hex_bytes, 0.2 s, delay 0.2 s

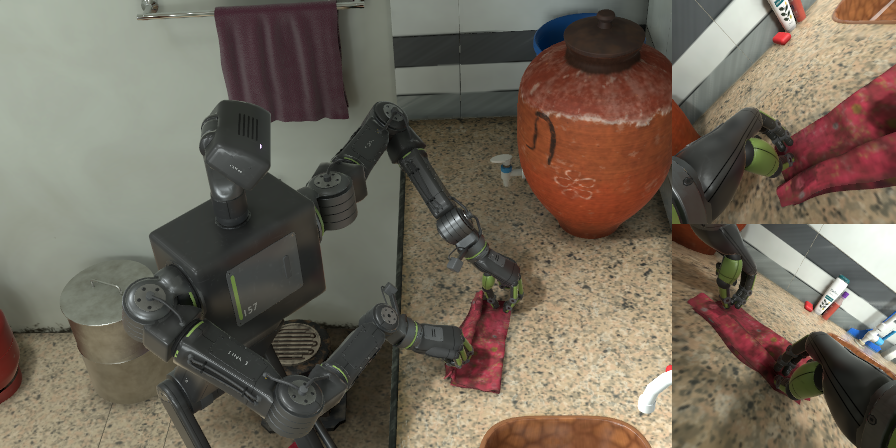R 102 1535 1408, 26 96 14, 97 -26 -5, 4, tips 15 37 124, 24 56 126, 6 57 125, -10 40 66, -22 40 59. L 220 1536 1560, -1 100 -6, -96 1 28, 8, tips 15 -35 124, 24 -59 125, 6 -57 125, -10 -40 66, -22 -39 60. Camera 2413, -6 63 77, 100 10 0

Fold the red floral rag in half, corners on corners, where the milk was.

808821780800800800F0B8038197FD8008008008008008008008008008008008008027FB7FF800800800E51800800800800800800800800800800800800800800800
